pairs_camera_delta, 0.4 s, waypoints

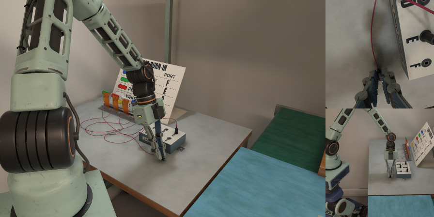R -12 151 902, 22 94 25, 60 -33 72, 10. Camera 554, 2 -90 -43

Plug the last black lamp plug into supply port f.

position x=+15 y=-53 z=-16 rotation rx=+19.7 ry=-1.4 rz=+17.7 grip=-10
